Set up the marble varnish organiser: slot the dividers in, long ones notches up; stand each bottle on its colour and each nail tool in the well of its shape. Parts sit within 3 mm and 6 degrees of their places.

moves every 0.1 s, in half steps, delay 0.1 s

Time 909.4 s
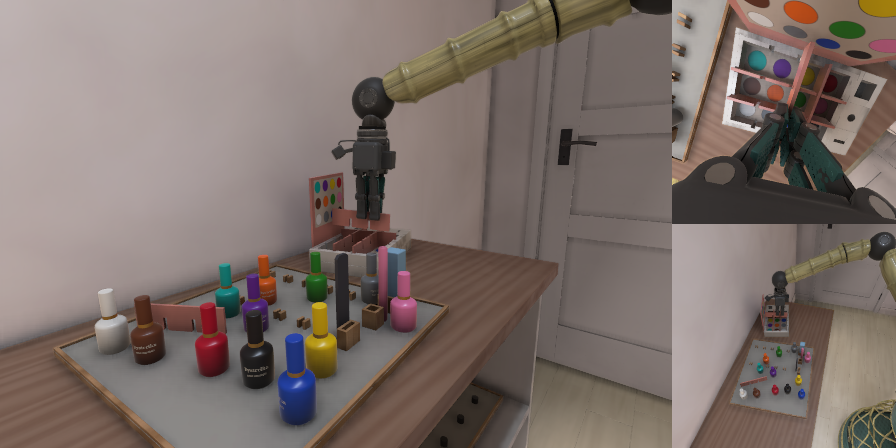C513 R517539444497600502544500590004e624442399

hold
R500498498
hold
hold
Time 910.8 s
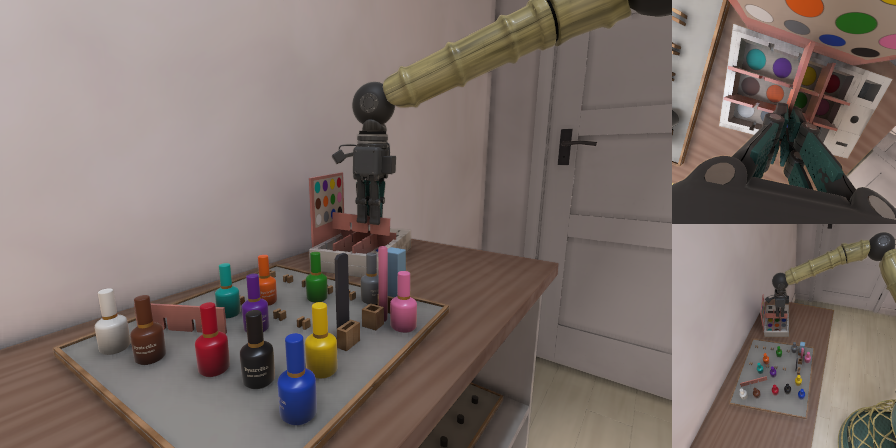C513 R517540444497600502544500590004e624442399

R500514498
R500512498
R500510498500500502500
R500510498
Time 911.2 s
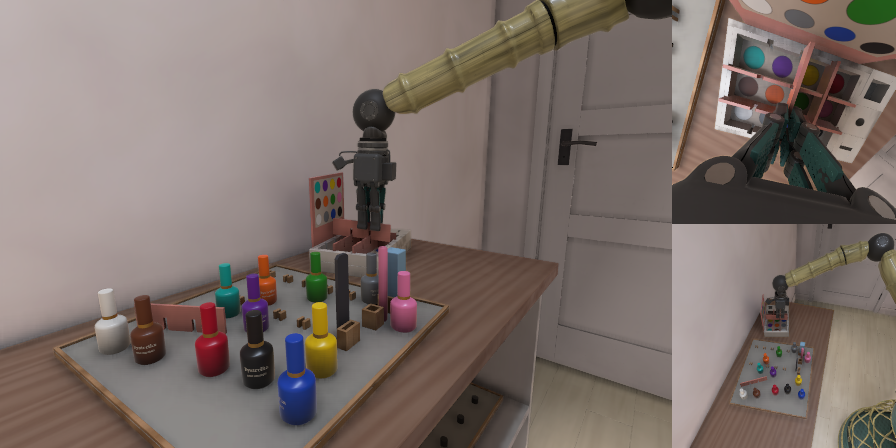C513 R517544444497600502544500590004e623443400

R502506498
R502504498
R502502498500500498500
R500502498497500494500
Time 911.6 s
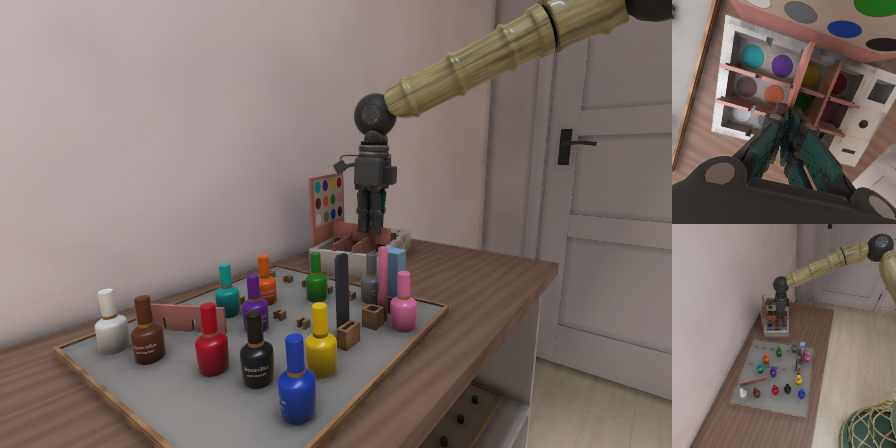C513 R517545444496600502544500590004e623443400

R498502498497500492500
R496506499497500494500
R498510500
R500514500
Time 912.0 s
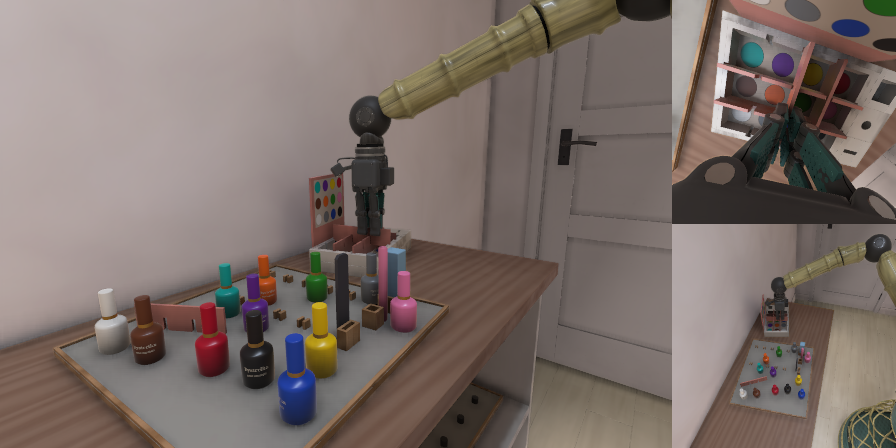C513 R517546444500600500544500590004e619443400

R500514500e499510506
R500514498e499510506
R500510498e499506504
R500506498e498504502
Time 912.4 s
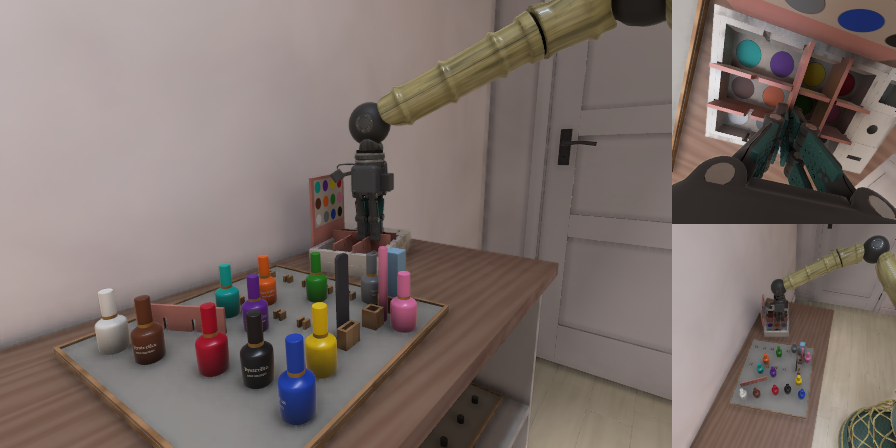C513 R517550444500600500544500590004e619445401

R500502498
hold
hold
R500500498500500500511
hold
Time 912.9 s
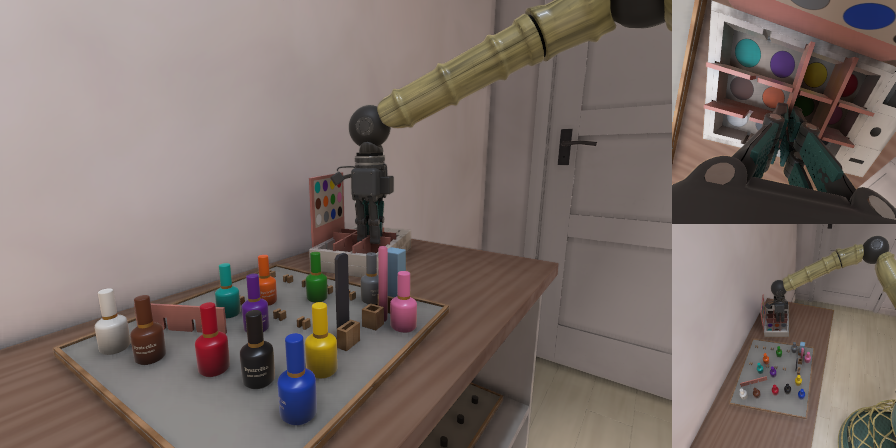C513 R517550444500600500544500590004e619445401

hold
hold
hold
hold
R500486500
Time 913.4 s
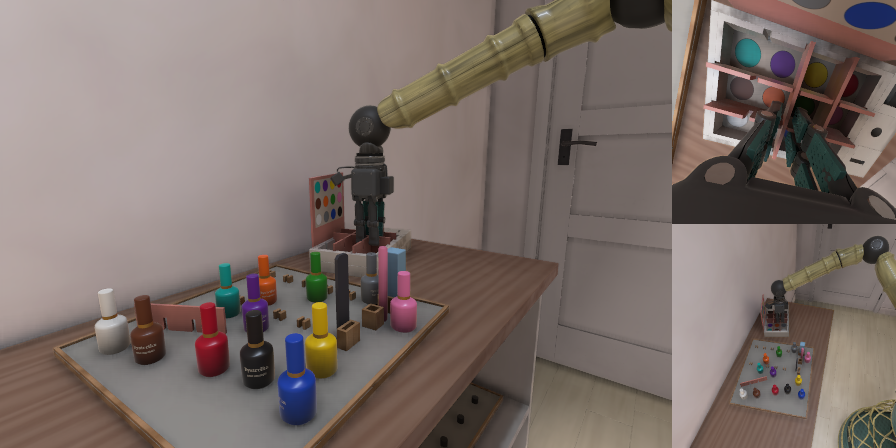C513 R517551444500600500544500590017e619445401

R500472498
R492460489
R481458476500498500503
R459462451500494500503e476476487
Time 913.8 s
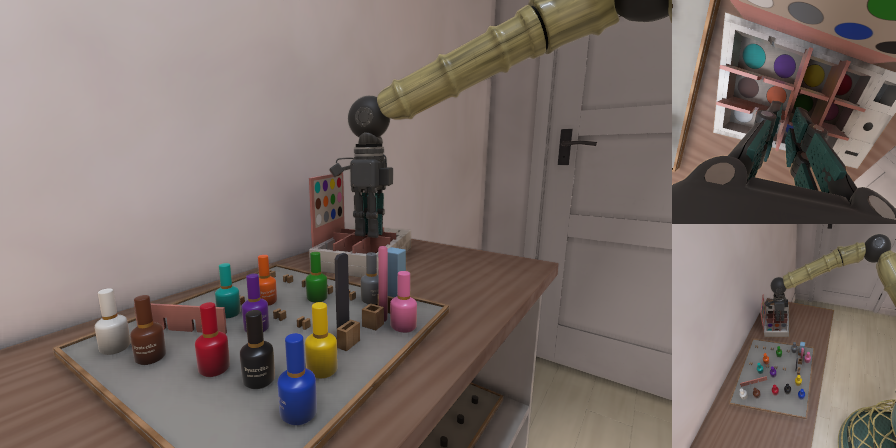C513 R514543441500600500543500590020e619442400

R442474429502492498500e459474483
R432482419502492498500e447474481
R427484413500492500500e443474480
R430486415498492500500e442474478
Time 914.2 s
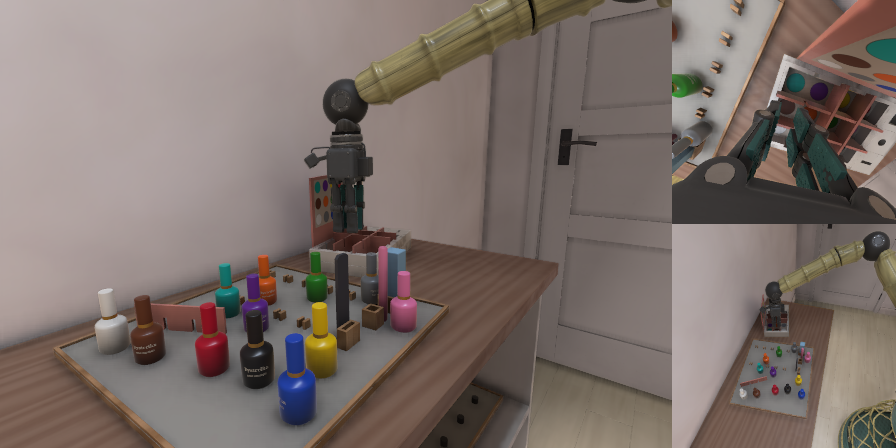C513 R501539426501600500538499592020e608436396

R430486415498492500500e440476476
R427488413500490500500e438480476
R429488413500490502500e438482474
R430488415500492502500e438482472
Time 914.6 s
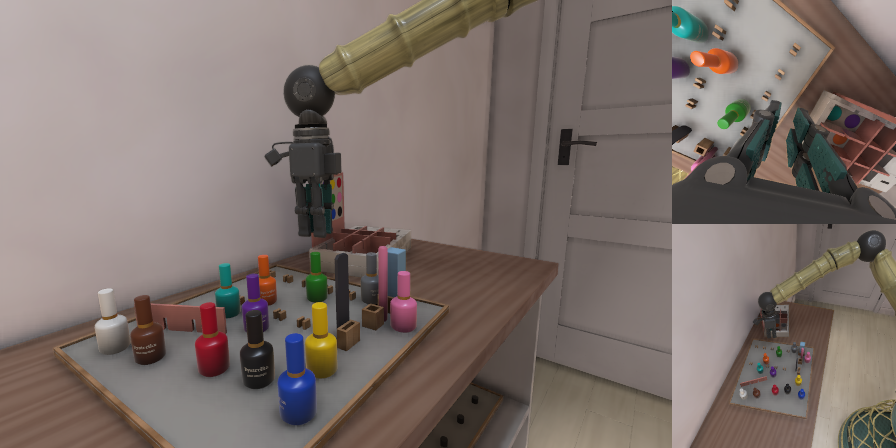C513 R483536406501600501531499595020e594431390

R430486415498492500500e435484471
R428486415498492500500e433486469
R428488415500492500500e433488467
R430488415500492502500e435490465
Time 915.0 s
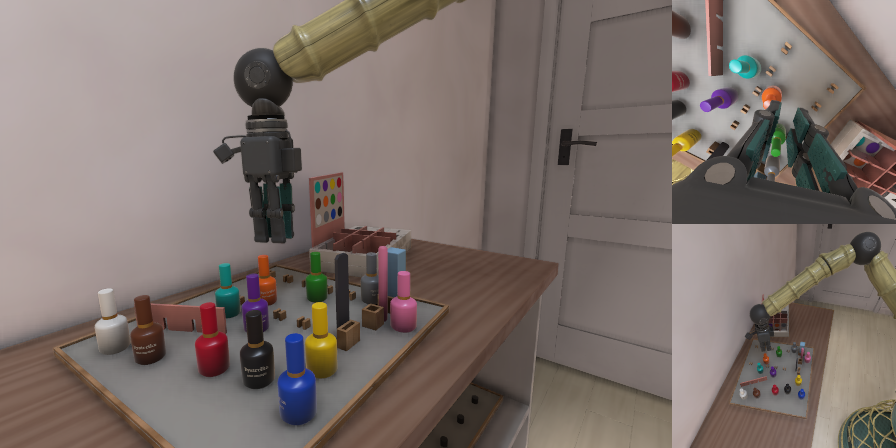C513 R469534390501600500526499597020e579428383

R432488415500490502500e436492462
R430488415498490500500e434496463
R432494419498492500500e434500463
R445506435500494500500e445504469
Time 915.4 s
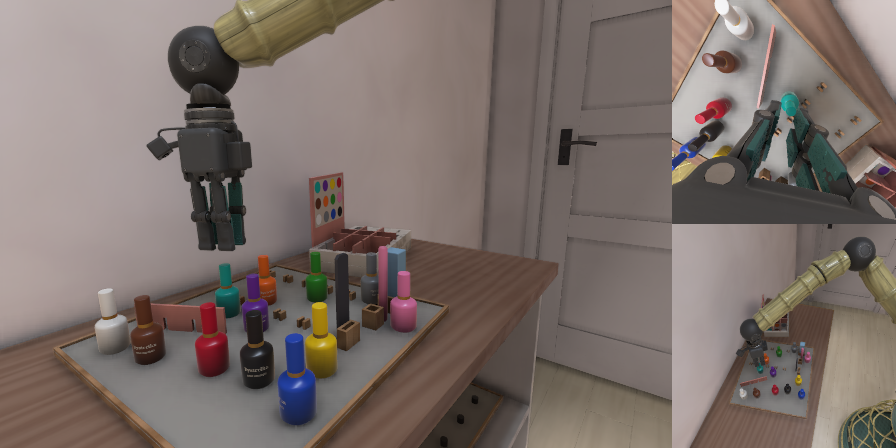C513 R454532372501600500520500598020e564427375

R461514453500496502500
R481518476
R495520493
hold
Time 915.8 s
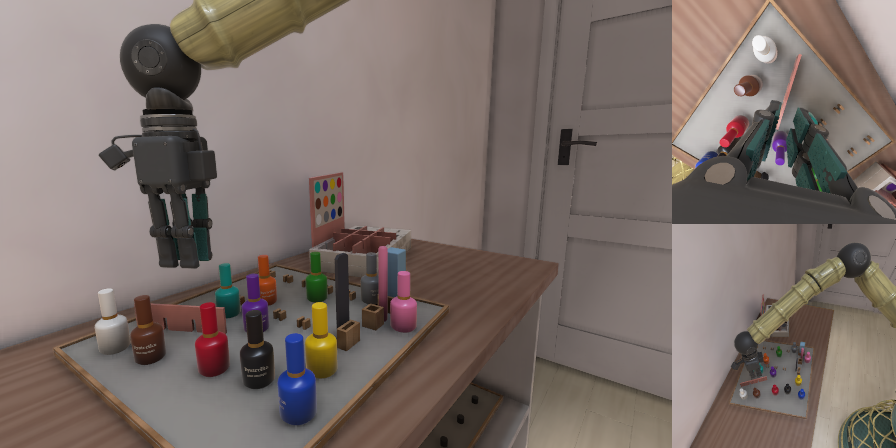C513 R448536366501600500518500598020e558428372

R500504500
hold
hold
R502500500
hold
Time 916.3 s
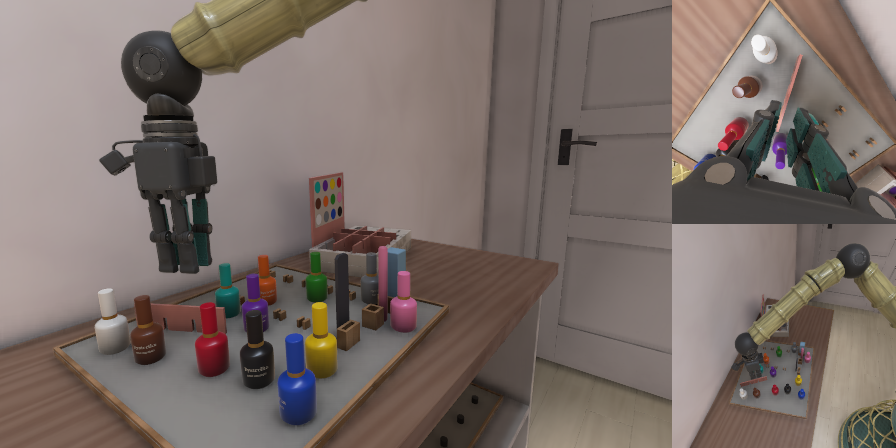C513 R448536366500600500518500598020e558428372

hold
hold
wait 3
R500514500
R500532500
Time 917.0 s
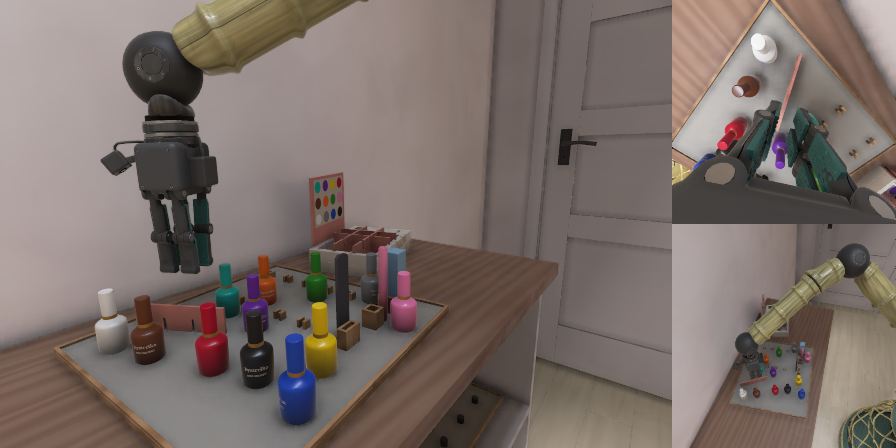C513 R449537366500600500518500598020e558428372

R500550500
R500558500e481526509
R500556498
R500546500500498500500
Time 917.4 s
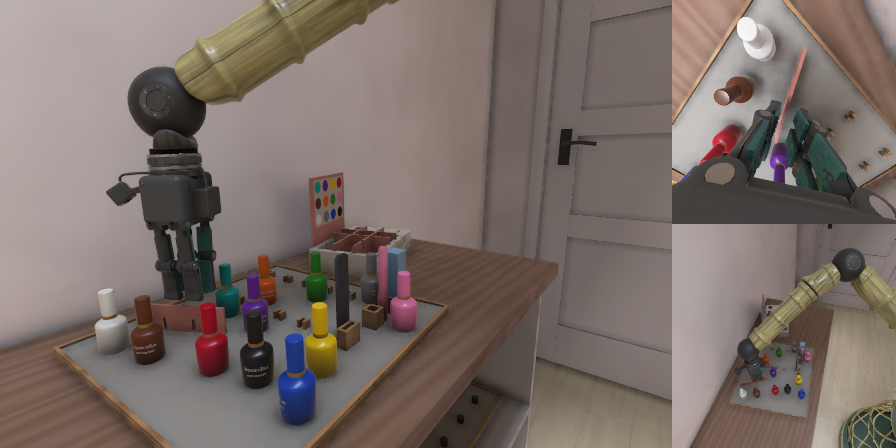C513 R449549366501600500518500598020e554433374

R500532500
R500520498
R500510498
hold
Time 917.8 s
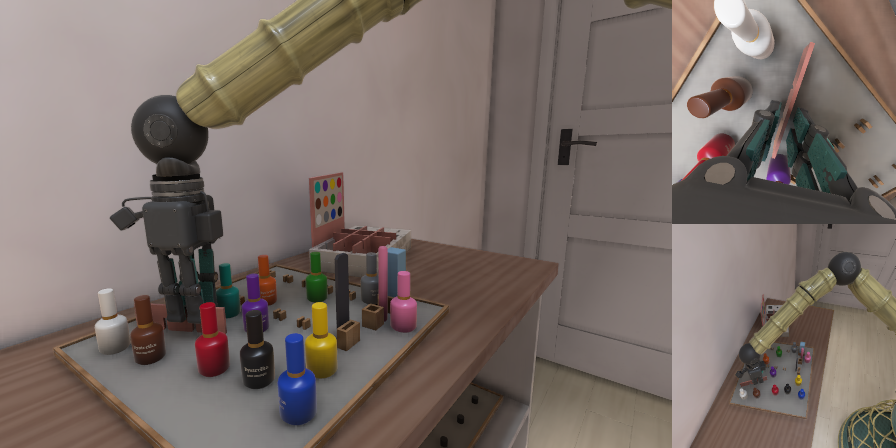C513 R449554366501600500517500599020e552435374

hold
R500498500500500500480
hold
hold
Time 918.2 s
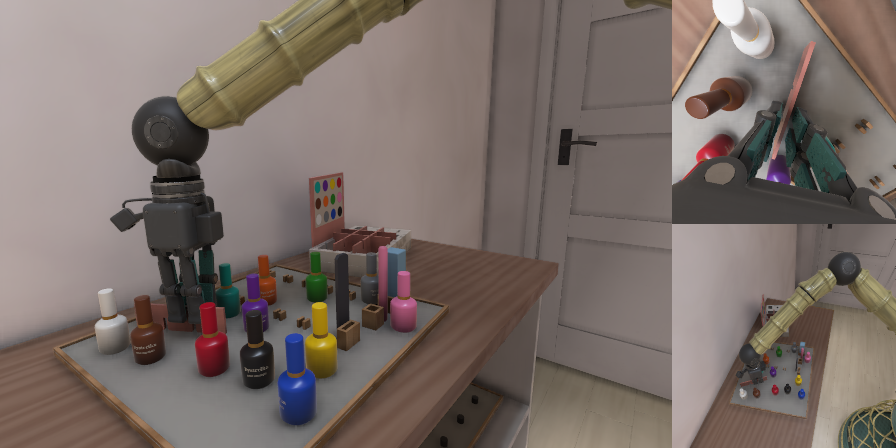C513 R449554366501600500517500599004e552435374

hold
hold
hold
R500486498
R500470500
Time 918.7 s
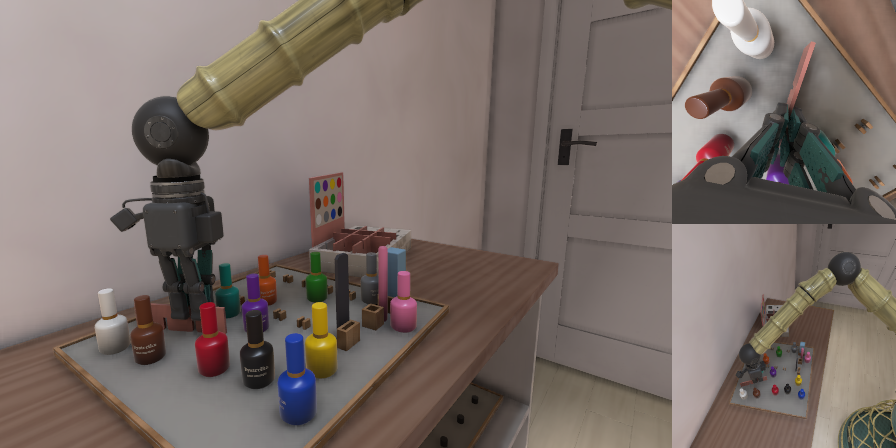C513 R449554366501600500517500599004e552435374

R502444500e522480499
R508424501500502500500e532472500
R519412507e544462500
R530410514500502500500e553460503
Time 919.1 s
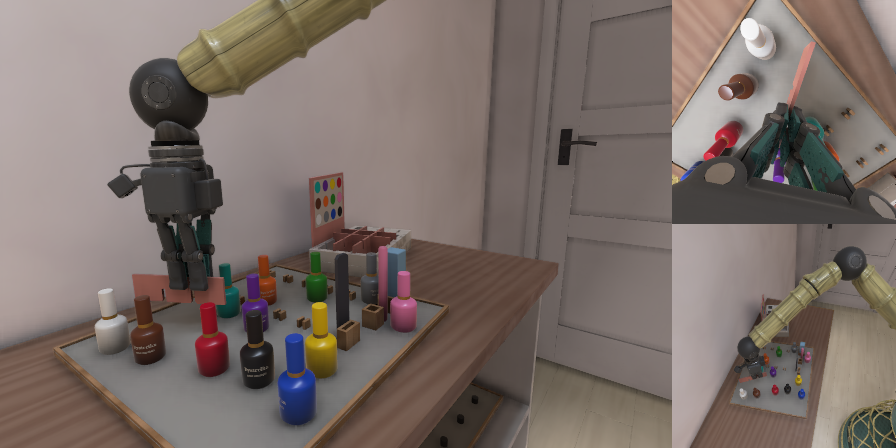C513 R451536367500600500518500598004e559429373

R541424521500504500500e560466508
R554446525500506500500e564472513
R567470535500506500500e572480522
R579486546500508500500e579486527
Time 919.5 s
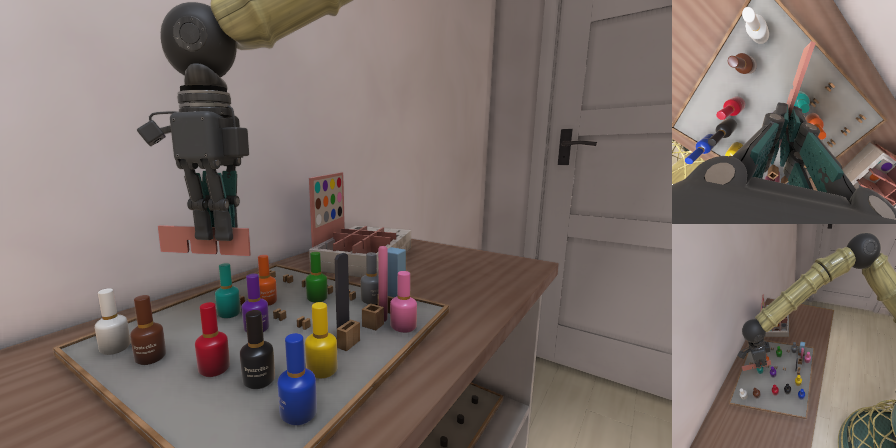C513 R462526372499600500521500598004e574422376

R587500557500508500500e583496533
R585508563502508500500e583502533
R582510565502510500500e581506531
R576510570500510500500e577510530
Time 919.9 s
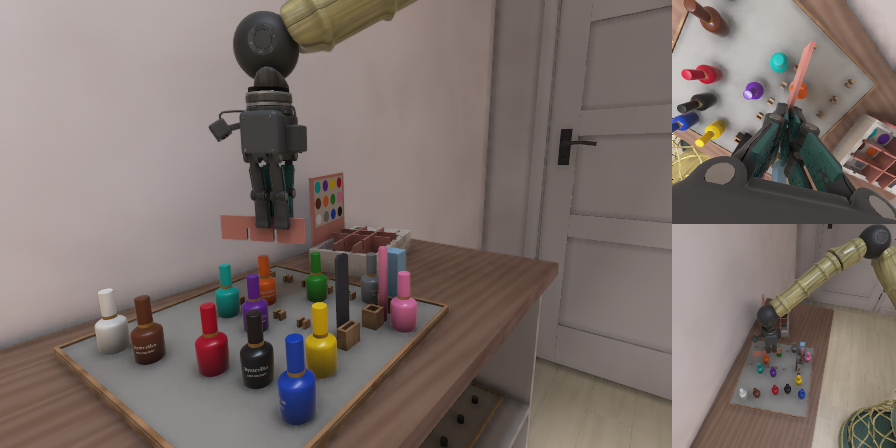C513 R480527385499600501528500596004e592422383

R573510575500510500500e575514528
R570510581502510500500e570518527
R564510584502508500500e566522525
R559510589502508500500e560524524
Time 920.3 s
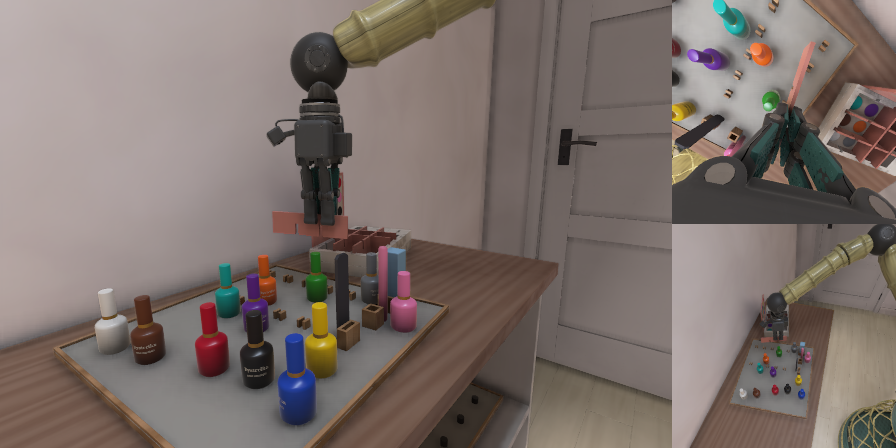C513 R496530402498600501534500594004e608426389

R553510592502510500500e552526523
R549508594502510502500e547526522
R543512593502508502500e537528519
R537514592502508502500e527530518
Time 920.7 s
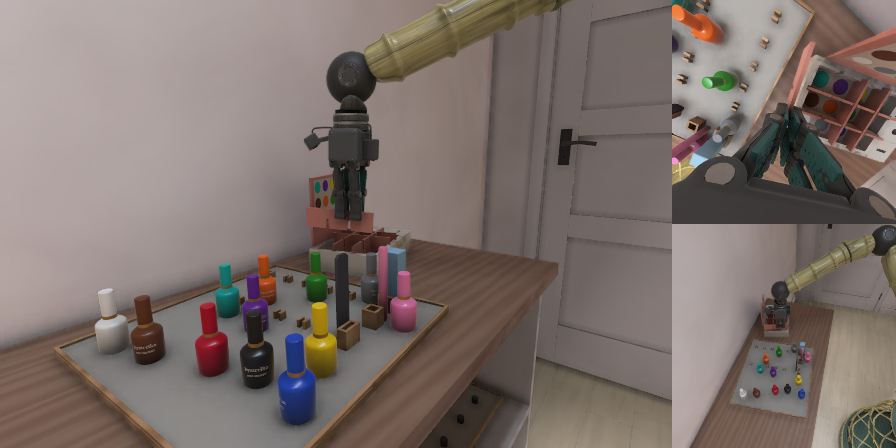C513 R507532422497600501541500591004e619433394

R527520577502506500500e514526516
R518526554502506500500
R508524527
R501518506
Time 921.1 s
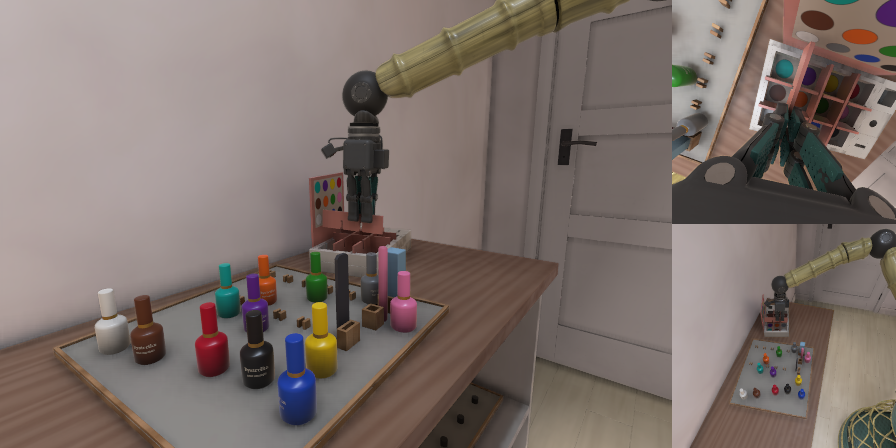C513 R512538435497600502544500590004e621438397

R500510498
hold
hold
hold
hold
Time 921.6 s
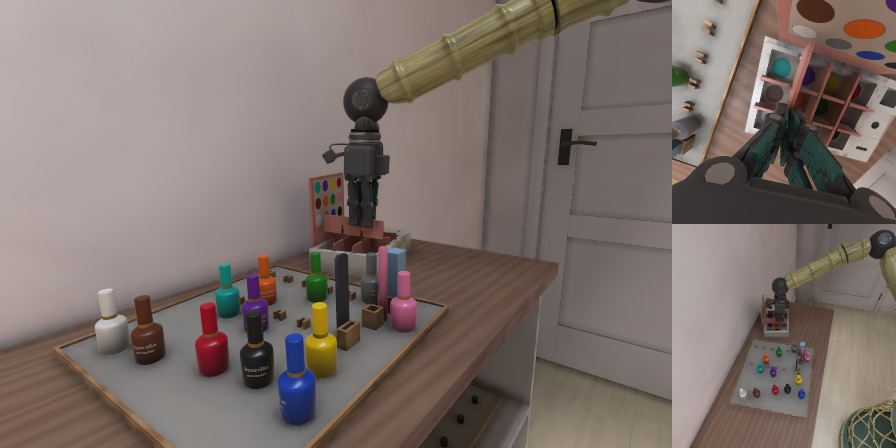C513 R512539435497600502544499590004e621438397

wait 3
R500504498
R500510498
R500514498
R500514498
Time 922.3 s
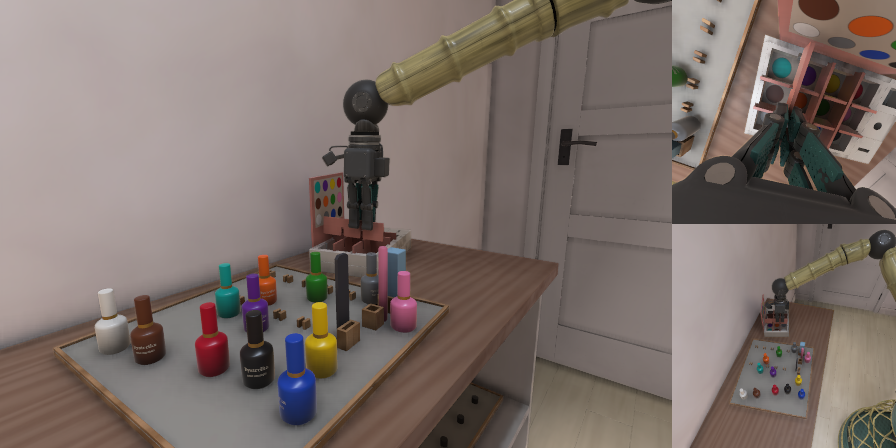C513 R512541434497600502544499590004e620438397

R500514498
R500512498
R500512500
R500510500
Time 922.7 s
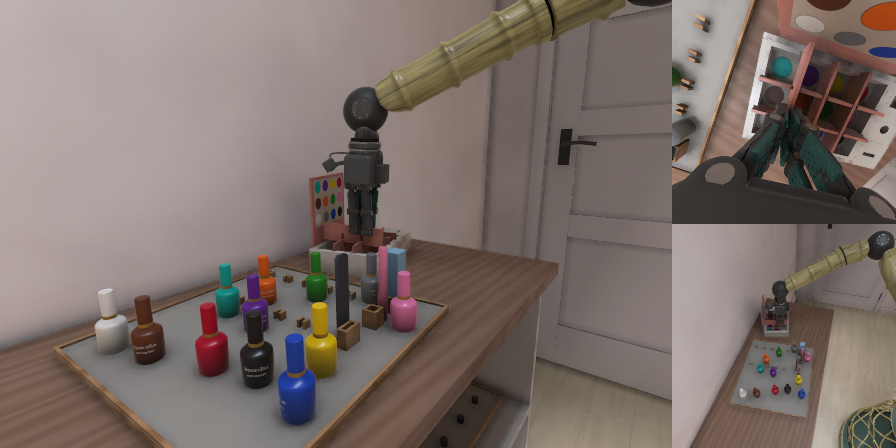C513 R512544435497600502544499590004e619439398

R502506498e503506504
R503502495e505506503
R502502498500500498500e496502501
R500502498499500494500e488500500
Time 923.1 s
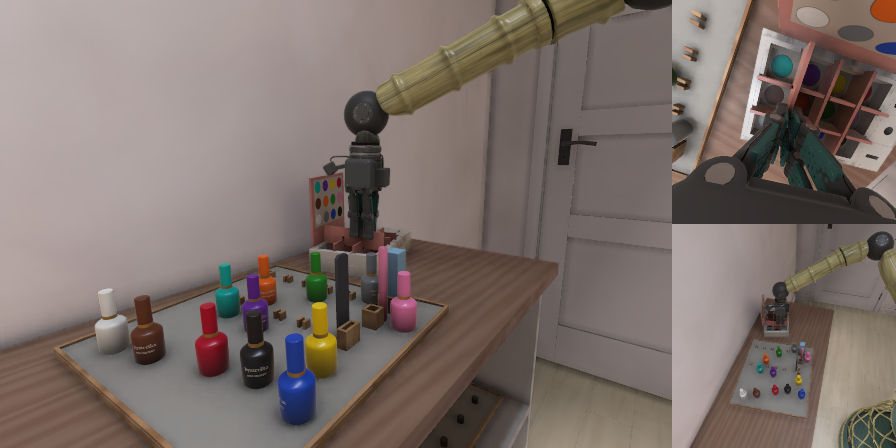C513 R512545434497600502545499590004e619440398

R498504498497500494500e482500500
R496506501497500494500e482502500
R498508500
R498514498
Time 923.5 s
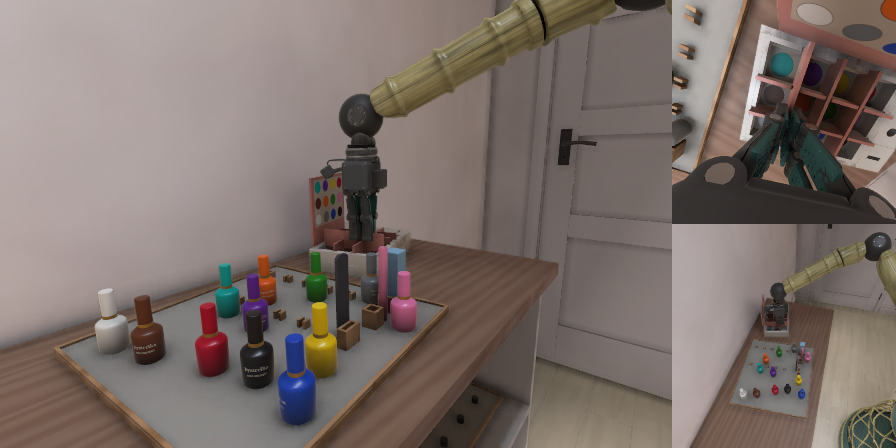C513 R512547435501600501544499590004e616440399

R500516498
R500514498
R500510498
R500506498
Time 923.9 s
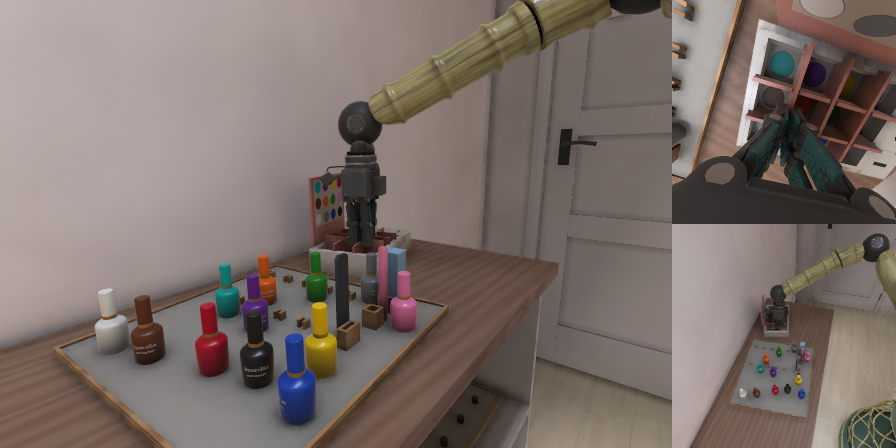C513 R512550434501600501544499590004e615441399

R500502500
R500500500
hold
hold
R500500498500500500511
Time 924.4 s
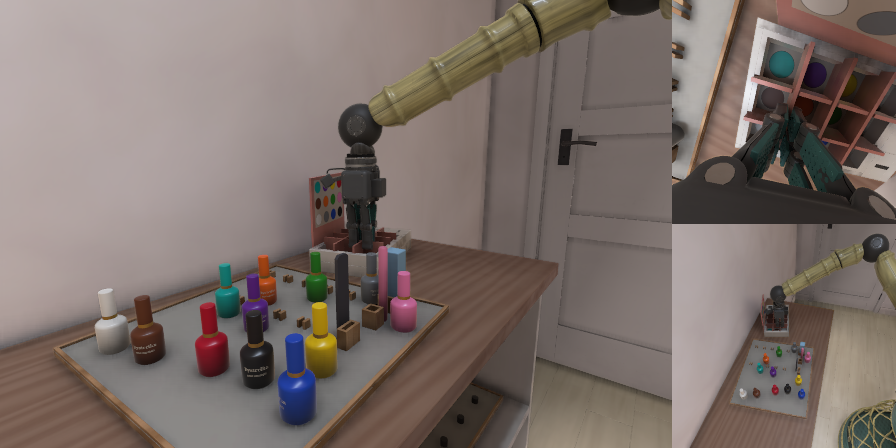C513 R512551435501600501544499590004e614441399

hold
hold
hold
hold
hold
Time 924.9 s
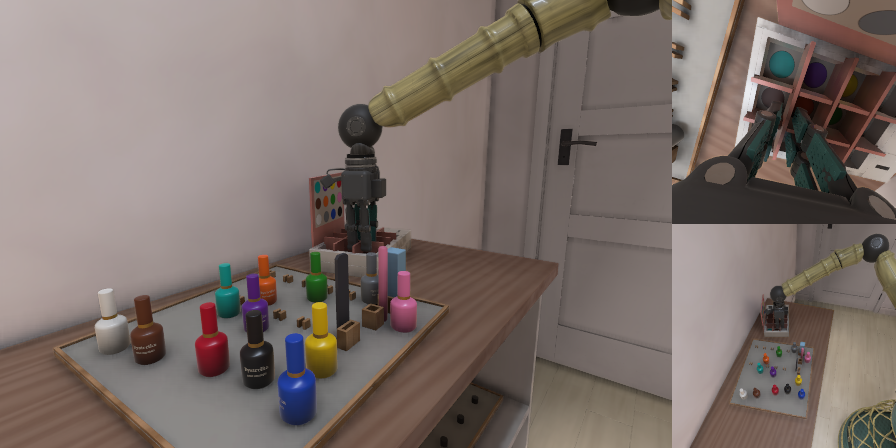C513 R512551435501600500544499590017e614441399

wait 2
R500486498
R499470496
R496454488
R490448473500500500514e509478489
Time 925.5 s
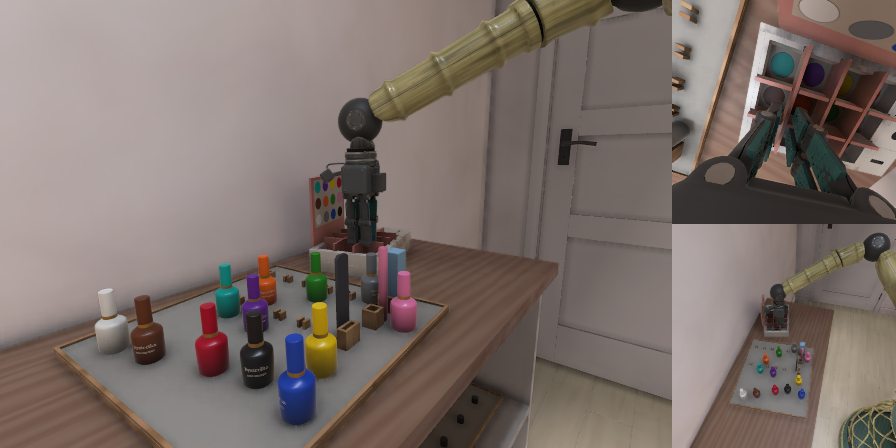C513 R511544433501600500544499590017e615439398

R480454442e500472484
R472468415e487466480
R466480398e476464475
R463486396e470466474
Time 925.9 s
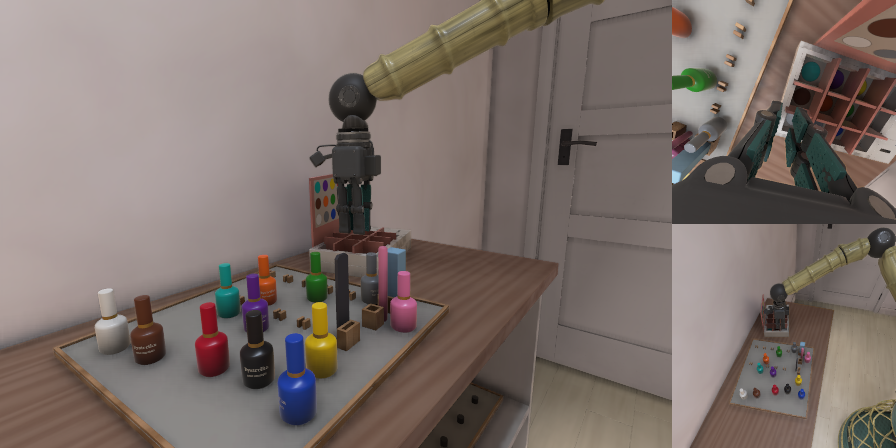C513 R506538418501600501544499590017e613432394

R463490394e466466474
R465490396e464466473
R465490396e462468471
R463488394e457470470
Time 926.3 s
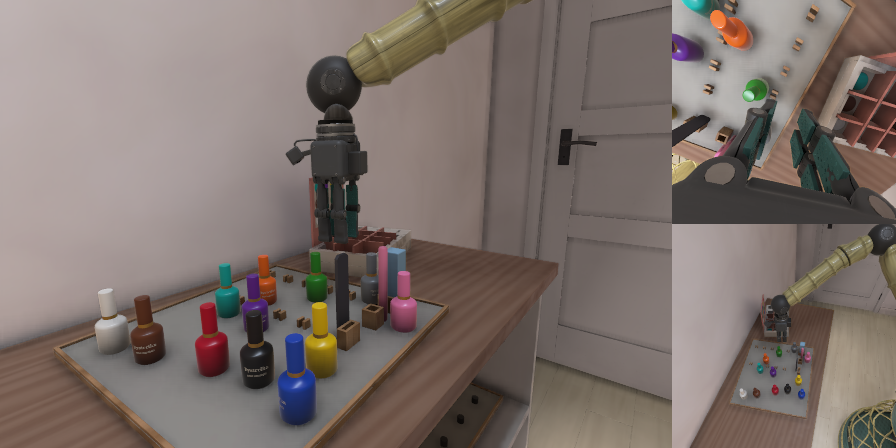C513 R498536395501600501544499590031e605424387

R463490394e455470470
R465490396e455472468
R465490396e453472464
R464490398e452474462
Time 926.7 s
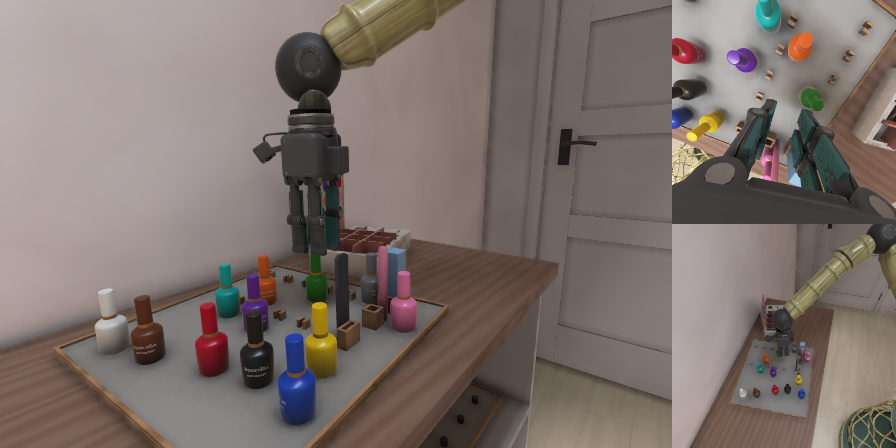C513 R489534370501600501544499590031e594418380

R463488396e450474460
R463490396e450476459
R466492398e448478457
R466498402e448482457
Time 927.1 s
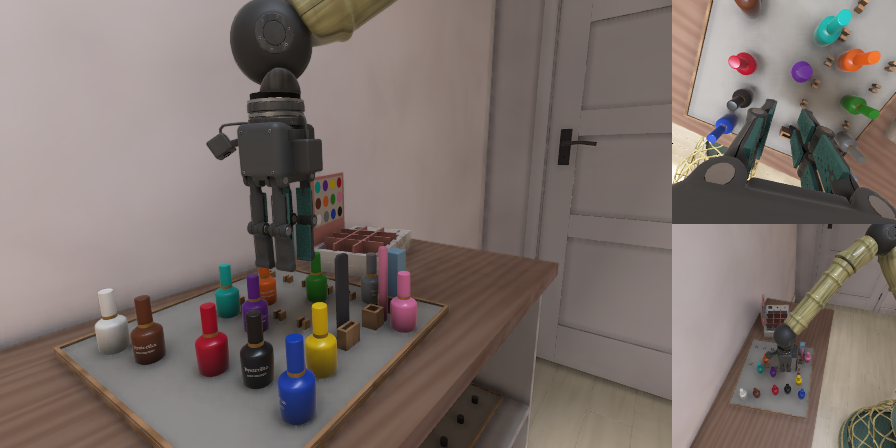C513 R482532351501600501544498590031e582412370

R473506419
R480514442
R490520471
R497520490
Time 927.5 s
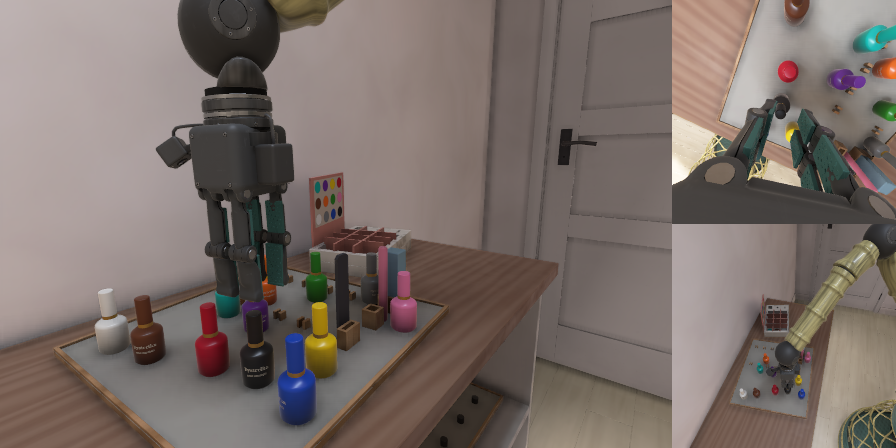C513 R477535338501600501544499590031e573410363

R498512500
R500504500
hold
hold
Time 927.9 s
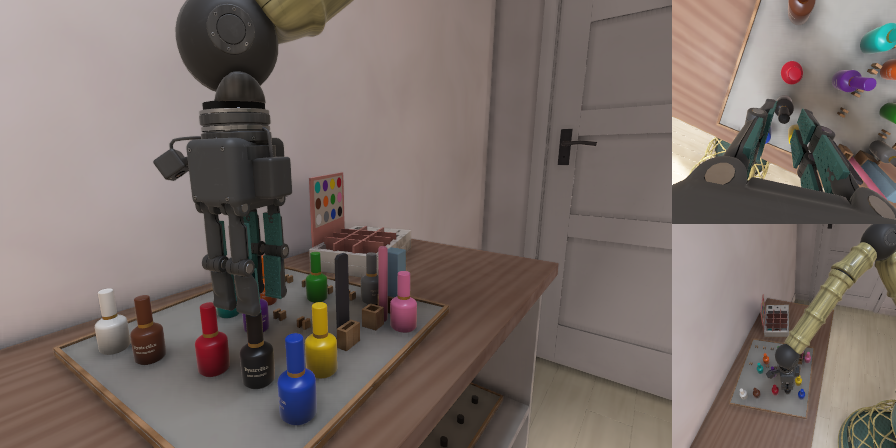C513 R477536338501600500544499590031e573411364

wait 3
R500508500
R500518502
R500524500
R500526500e489512510
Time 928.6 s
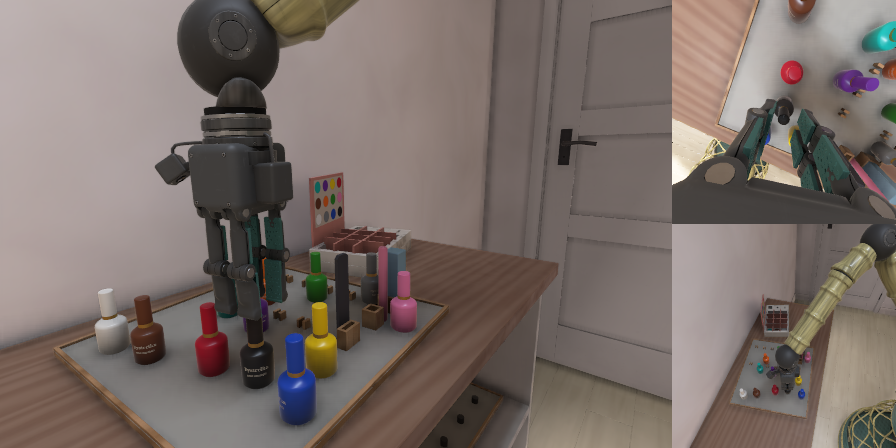C513 R477539338501600500544499590031e571411364

R500522500e491512511
R500516500e495508505
Re498502500
hold
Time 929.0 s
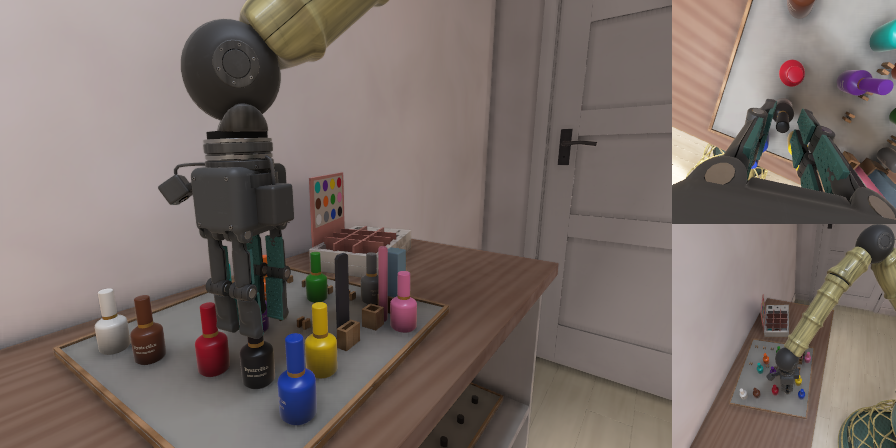C513 R477543338501600500544499590031e569413365

R500500500498500500469
hold
R500500500
hold
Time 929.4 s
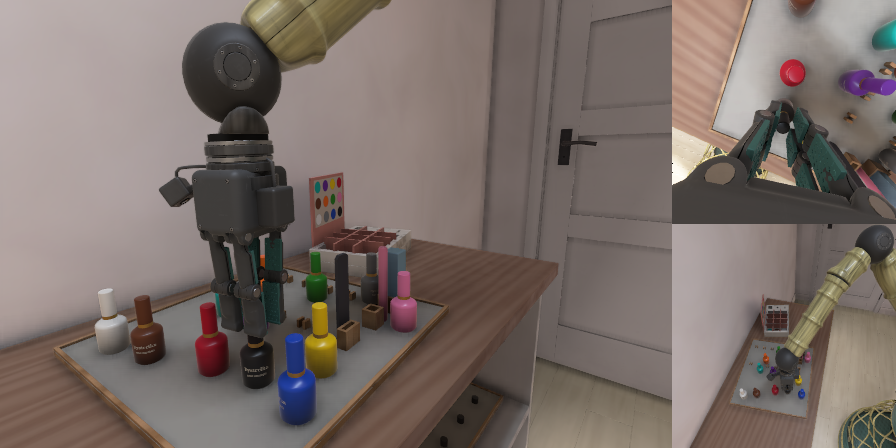C513 R477543338501600499544500590013e570414366

hold
hold
R500486500
R503472504
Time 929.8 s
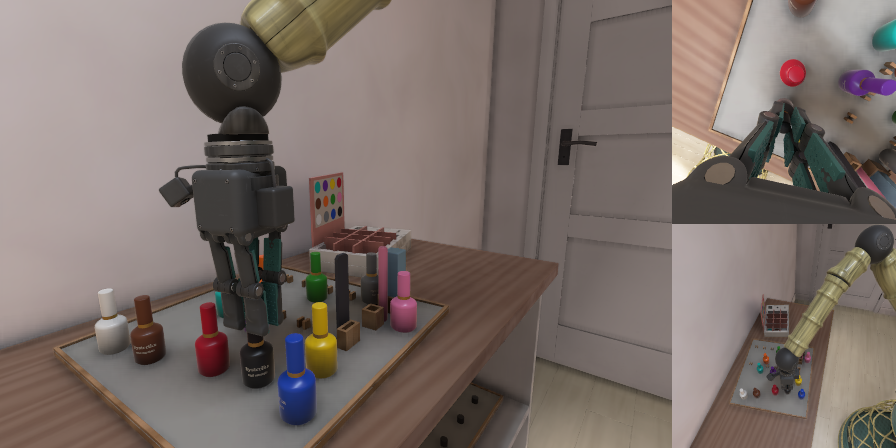C513 R477543338501600500544500590013e570413366

R511458523
R521450550
R531458576
R537472592e571510543
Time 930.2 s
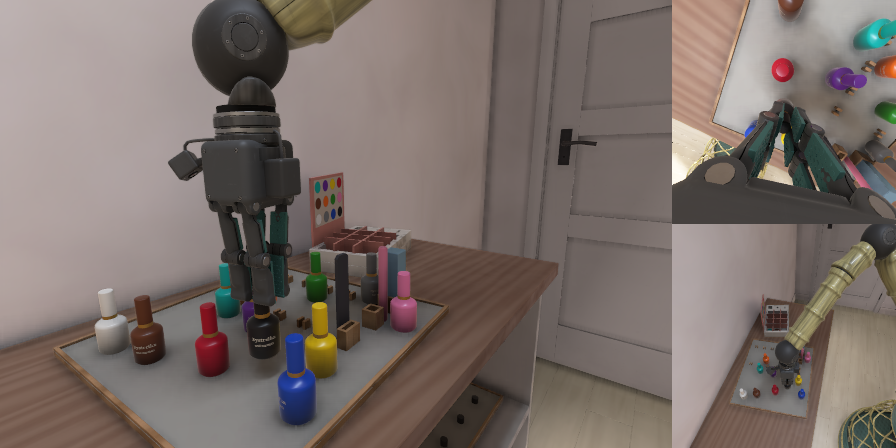C513 R481533348500600499544500590013e581412369

R540486597502500500500e569518545
R540488599e566520541
R542490599e564520540
R542490599e562520536
